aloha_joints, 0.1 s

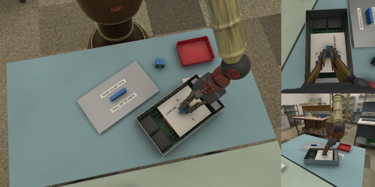R joints -21 51 22 64 -34 49 -65, 745 152 81, 15 -39 -91, -94 -35 0, 13. Torso joints 304. Camera 873 -80 914, -27 8 -96, 28 96 1
[-0.369, 0.883, 0.377, 1.115, -0.589, 0.858, -1.142, 0.10, 0.304]

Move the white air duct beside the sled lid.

[-0.369, 0.873, 0.375, 1.120, -0.585, 0.864, -1.147, 0.00, 0.305]
